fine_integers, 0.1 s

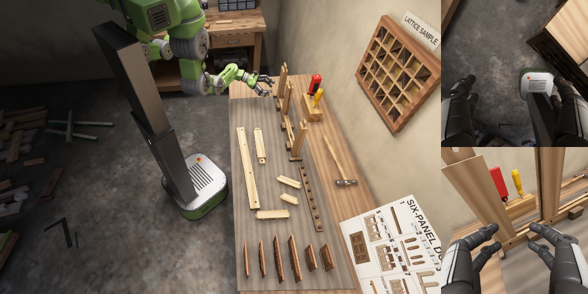R 578 -199 131, 52 -77 -36, -85 -46 -25, 50, tips 19 -34 146, 18 32 146, -18 32 146, -18 -32 146. L 426 316 230, 0 0 -100, 0 -100 0, 126, tips 18 74 147, 18 -74 147, -18 -74 147, -18 74 147. Base. Camera -324 -901 989, 35 51 -78, 76 -64 -8
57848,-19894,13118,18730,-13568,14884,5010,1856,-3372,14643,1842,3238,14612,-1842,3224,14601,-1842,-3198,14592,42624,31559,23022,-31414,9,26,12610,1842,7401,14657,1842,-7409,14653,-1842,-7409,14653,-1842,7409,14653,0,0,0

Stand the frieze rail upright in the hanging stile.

55390,-19479,11906,18480,-16972,12673,4184,1855,-3199,14608,1842,3009,14592,-1842,2998,14581,-1842,-2972,14571,42625,31551,23035,-31405,10,0,12610,1842,7401,14657,1842,-7409,14653,-1842,-7409,14653,-1842,7409,14653,-7,-4,0
